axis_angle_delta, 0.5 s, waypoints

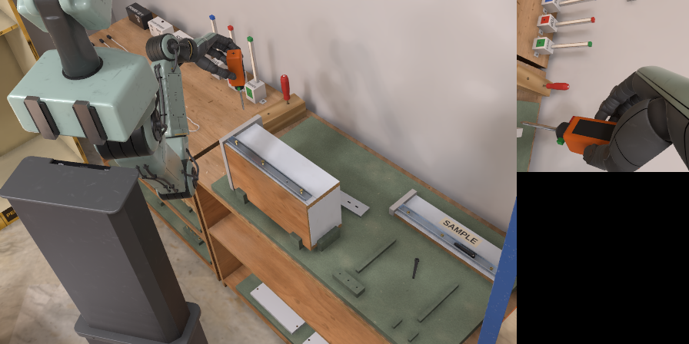R 671 23 1207, 20 -68 -71, 96 27 1, 35, tips 22 28 149, 28 83 150, 5 82 150, -16 82 145. Base. Camera -665 -580 2252, 64 28 -71, 27 -95 -13

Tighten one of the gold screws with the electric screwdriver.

position: -10.0 -0.2 -1.7; rotation: -0.01 0.03 -1.00 11.6; gripper: 2.0; thumb: -0.1 4.3 -1.7; index: -0.1 -2.7 -0.9; middle: 0.1 -1.4 -0.4; ring: 0.0 -0.5 -0.1
base: 0.0 0.0 0.0
